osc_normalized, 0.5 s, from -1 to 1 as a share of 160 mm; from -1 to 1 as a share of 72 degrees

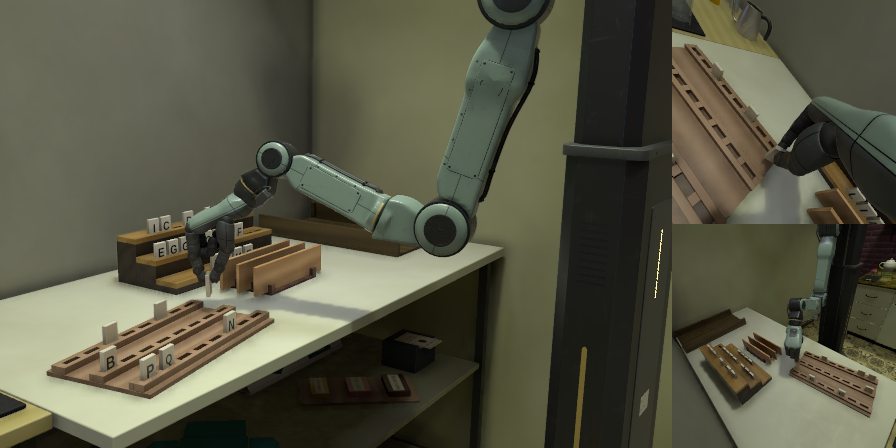R 588 222 84, 4 3 -100, 83 56 5, 0, tips 19 45 149, 22 68 151, 8 53 78, -13 50 69. Base. Camera -455 1198 477, 59 -78 -20, -80 -60 1

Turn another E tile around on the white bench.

[0.192, -0.017, 0.004, -0.004, -0.001, 0.281, 1.00, 0.000, 0.000, 0.000, 0.000, 0.000, 0.000, 0.000, 0.000, 0.000, 0.000, 0.000, 0.000, 0.000, 0.000, 0.000]
